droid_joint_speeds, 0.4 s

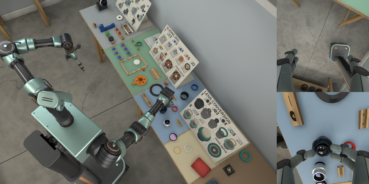R joints 40 -3 59 -2 -99 28, 619 -213 55, 0 0 -100, 89 -46 0, 34, tips 0 -26 129, 12 25 131, -12 25 131. L joints -6 105 120 -80 77 -61, 396 423 274, 0 0 -100, 0 -100 0, 126, tips 0 75 145, 12 -74 147, -12 -74 147. Torso joints 804. Base. Camera -9 -473 1535, 36 29 -88, 65 -76 1

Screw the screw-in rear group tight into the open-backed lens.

[0.01, -0.01, -0.01, -0.01, 0.00, -2.11, 0.73, 0.000, 0.000, 0.000, 0.000, 0.000, 0.000, 0.000, 0.000, 0.000, 0.00, 0.00, 0.00, 0.00, 0.00, 0.00, 0.00, 0.000, 0.000, 0.000, 0.000, 0.000, 0.000, 0.000, 0.000, 0.000, 0.000, 0.000, 0.000, 0.000]
